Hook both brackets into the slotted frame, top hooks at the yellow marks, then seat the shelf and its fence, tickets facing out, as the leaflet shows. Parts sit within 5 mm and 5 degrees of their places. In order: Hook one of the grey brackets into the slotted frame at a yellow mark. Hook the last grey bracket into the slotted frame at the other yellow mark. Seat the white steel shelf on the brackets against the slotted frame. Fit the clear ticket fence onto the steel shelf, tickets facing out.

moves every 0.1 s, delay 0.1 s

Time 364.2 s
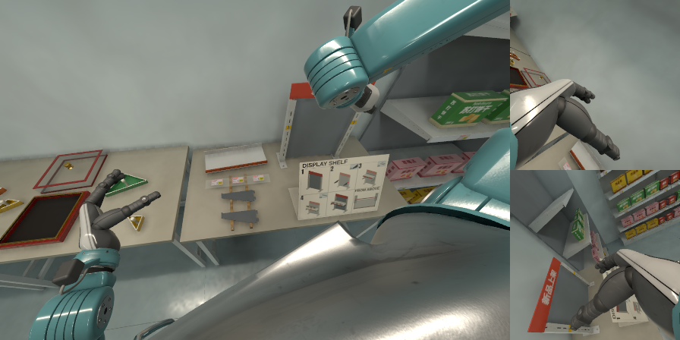C550 R555551355503542591592533481096t515488623i521606624m504606625e586487307 L433578304544501590590505456096t515512623i521394624m504394625e440611185 E471550

hold
E510491
E533470
E556449
E565440
E551453
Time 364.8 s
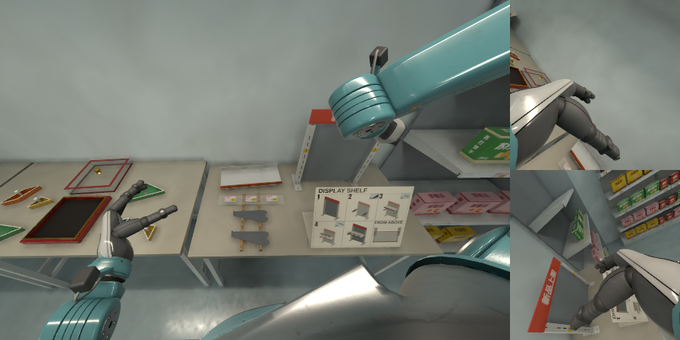C540 R578554341520542588587533464096t515488623i521606624m504606625e599490287 L448581313560501580580505440096t515512623i521394624m504394625e433614195 E482540

hold
hold
hold
hold
hold
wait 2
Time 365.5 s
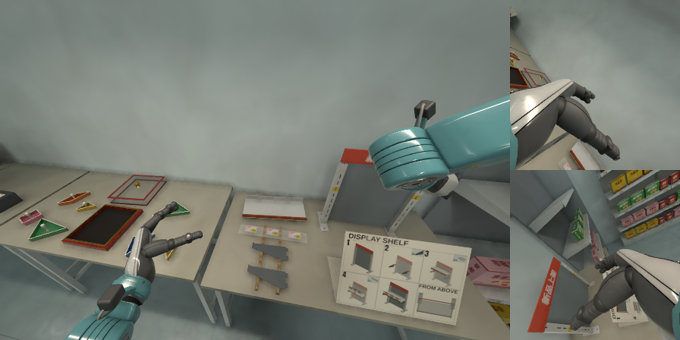C535 R588556332529542586583533456096t515488623i521606624m504606625e604492276 L457583317568501573573505432096t515512623i521394624m504394625e429616201 E488535

hold
R501502500498500501500
R502505499495500503500e504500495
R503508498493500506500e506500491
R503511498491499509500e508501488
R502513498489498511500e511502485
R500515498488496514500e513503483
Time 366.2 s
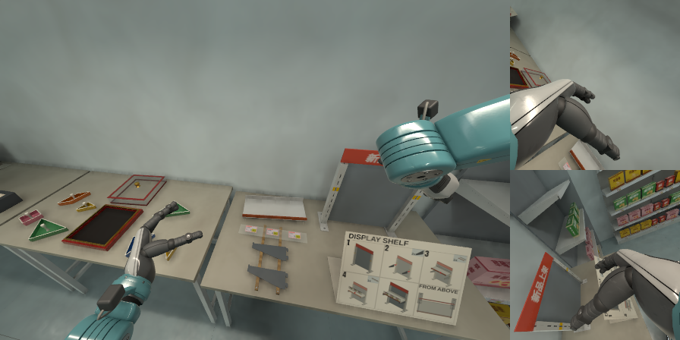C535 R589561331523555580580536452096t515488623i521606624m504606625e608493271 L457583317568501573573505432096t515512623i521394624m504394625e429616201 E488535

R496515499488494518500e515505480
R491514501489492522500e516507478
R486511504492490526500e517510477
R479506508497490531500e520514476
R468504513504498540500e525525481
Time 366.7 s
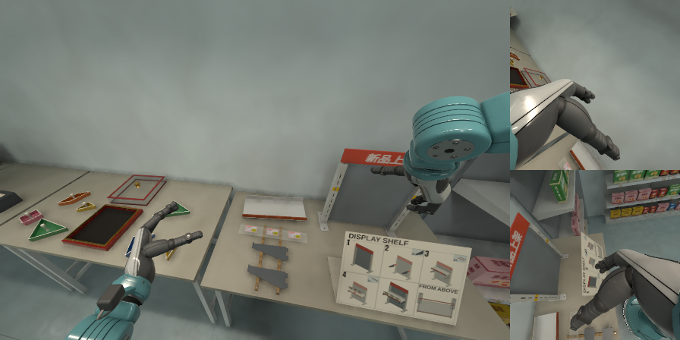C535 R583568331487571569568557454096t515488623i521606624m504606625e617497260 L457583317568501573573505432096t515512623i521394624m504394625e429616201 E488535

R459499517508508550500e527536487
R454491521508515557500e526542492
R455479525506519561500e523546497
R459469529504520563500e520549502
R465460532501520564500
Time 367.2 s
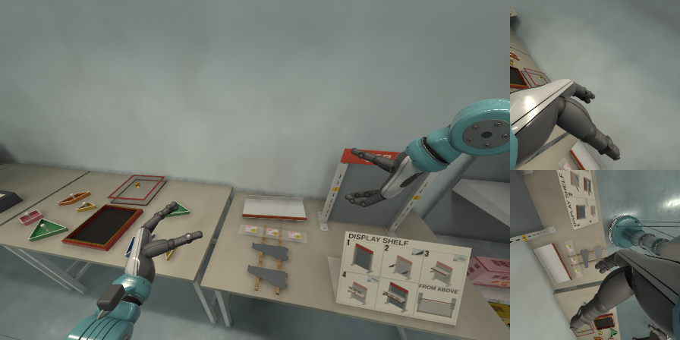C535 R558559344453521586468587462096t515488623i521606624m504606625e629519257 L457583317568501573573505432096t515512623i521394624m504394625e429616201 E488535

R474455534498519564500
R484454536496518564500
R492456538493518563500
R497463539489516561500
R500473539486514559500e488542534
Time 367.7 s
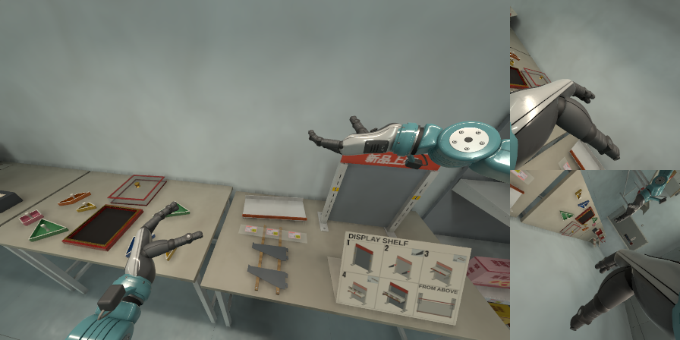C535 R551537362479490597402508480096t515488623i521606624m504606625e631544268 L457584317568501573573505432096t515512623i521394624m504394625e429616201 E488535

R499483538484513555500e483533537
R495492536482512551500e478528539
R490502533480510546500e475522539
R485510529480509541500e473516537
R479516523480508536500e471510536
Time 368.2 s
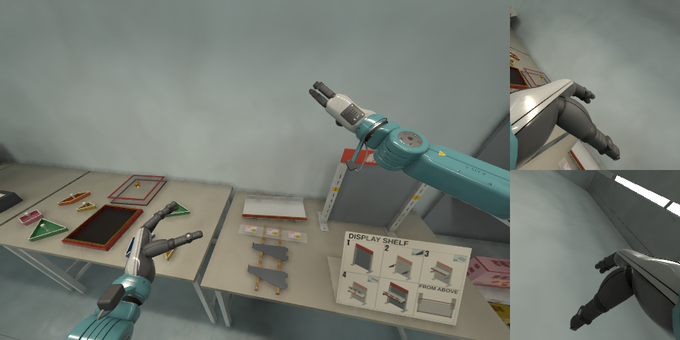C535 R550532382502517599436425514096t515488623i521606624m504606625e619557287 L457583317568501573573505432096t515512623i521394624m504394625e430616201 E488535

R474519518480508531500e470505534
R471520513480507525500e469501532
R470519508481507520500e471497528
R471518503483507516500e472494525
R472516499485507512500e475493521
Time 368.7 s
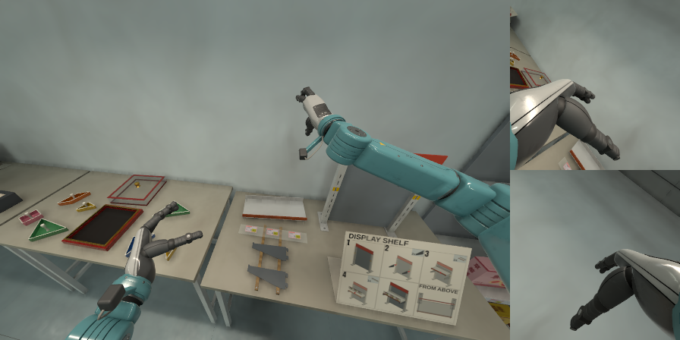C535 R534545389499554584483417553096t515488623i521606624m504606625e603557303 L457583317568501573573505432096t515512623i521394624m504394625e430616201 E488535

R475514497487506509500e476492518
R479512495489505506500e480492514
R484509495491504504500e483492511
R488507495493504503500e488493508
R491505496495503502500e490495506
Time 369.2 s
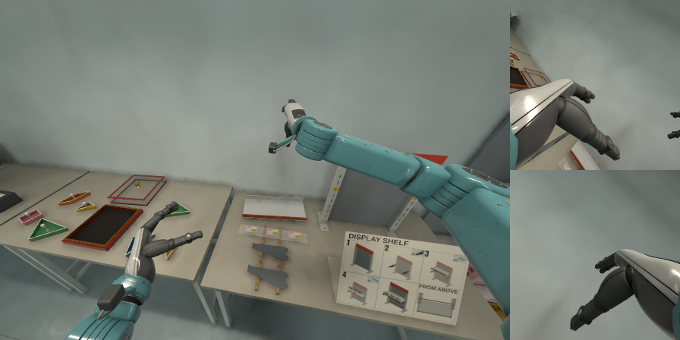C535 R525551386499568573497427568096t515488623i521606624m504606625e593553310 L457583317568501573573505432096t515512623i521394624m504394625e430616201 E488535

R494503498497502501500e493497504
R498501499
hold
hold
hold
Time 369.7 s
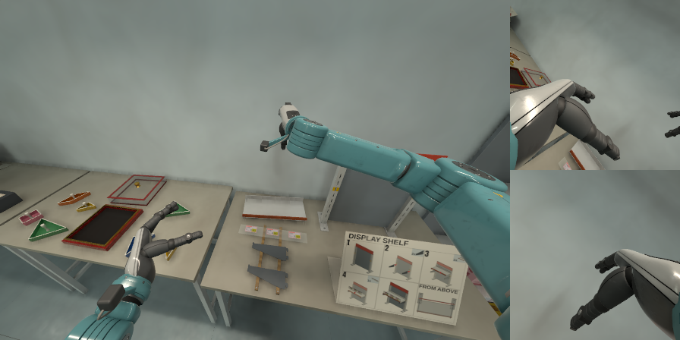C535 R523552385500571571500429571096t515488623i521606624m504606625e591552311 L457583317568501573573505432096t515512623i521394624m504394625e429616201 E488535

L503499506501503506500
L506497514502505514500
L507495522503508522500
L506494528504510528500
L500493531505509533500
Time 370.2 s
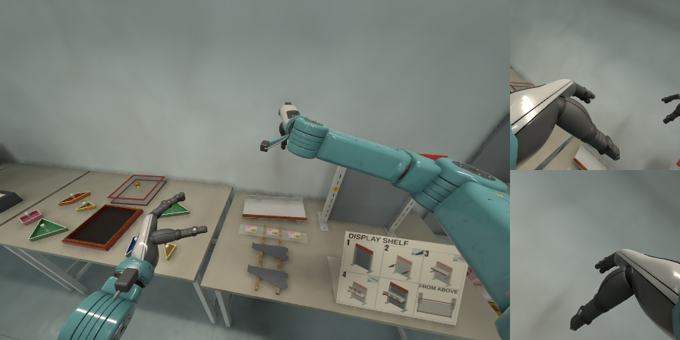C535 R523552385500571571500429571096t515488623i521606624m504606625e591552311 L460582326573519566560528425096t515512623i521394624m504394625e414614217 E488535

L493492532505507535500
L483490532504504536500
L472486532504502536500
L461481530503499536500
L454477528503496534500e461444524
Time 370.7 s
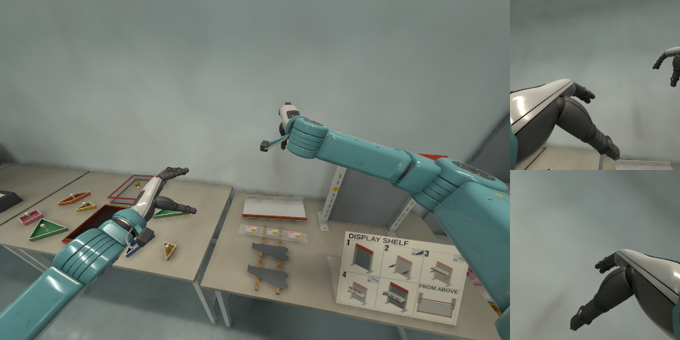C535 R523552385500571571500429571096t515488623i521606624m504606625e591552311 L445576344547560565521564426096t515512623i521394624m504394625e388592239 E488535

L450474524503495531500
L449472520502494527500
L452471515501493523500
L456473511501493520500
L465478508501494515500
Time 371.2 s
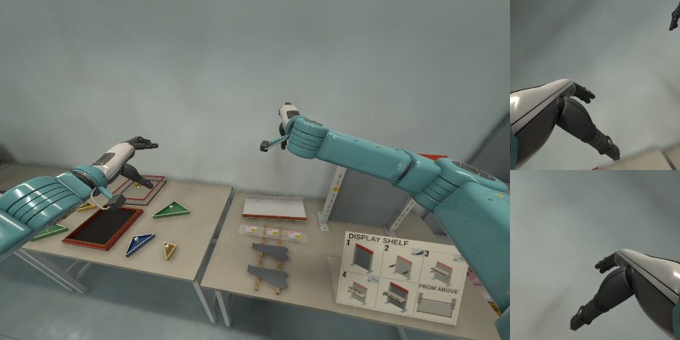C535 R523552385500571571500429571096t515488623i521606624m504606625e591552311 L421563352512571570500570429096t515512623i521394624m504394625e375569244 E488535

L476485505501496510500
L488493503
hold
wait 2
R500501500 L500501500
R500505500e498514500 L500504500e501508501
